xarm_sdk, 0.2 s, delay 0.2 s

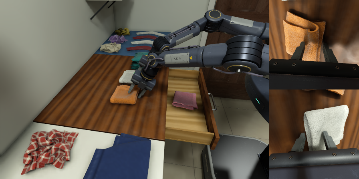R 743 -86 826, 46 1 -89, 89 1 46, 47. L 747 81 826, 46 0 -89, -89 -1 -46, 48. Base. Camera 598 720 1349, 18 -77 -61, -98 -21 -3
right.set_servo_cartesian([743.1, -85.6, 826.3, 152.3, -0.3, 90.6])
right.set_gripper_position(365)
left.set_servo_cartesian([747.1, 81.1, 826.5, -152.6, -0.1, -89.5])
left.set_gripper_position(370)
base.move(0.0, 0.0, 0.0)

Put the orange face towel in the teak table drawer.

right.set_servo_cartesian([745.0, -86.3, 824.3, 152.1, 0.1, 90.6])
right.set_gripper_position(311)
left.set_servo_cartesian([749.0, 81.7, 825.3, -152.0, -0.1, -89.5])
left.set_gripper_position(316)
